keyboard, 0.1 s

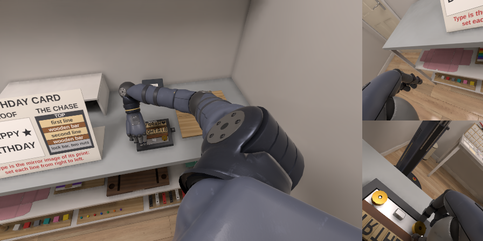R -164 619 437, 0 100 -1, 28 -1 -96, 11, tips 15 28 124, 15 65 125, 6 44 73, -10 41 65, -21 39 59. L -600 555 1, 0 100 0, 87 0 -49, 96, tips 15 12 123, 21 -106 124, 4 -106 125, -13 -107 122, -28 -104 102. Base. Head -60 48. Camera 654, 0 75 67, 100 0 0

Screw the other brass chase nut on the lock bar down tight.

R> x11
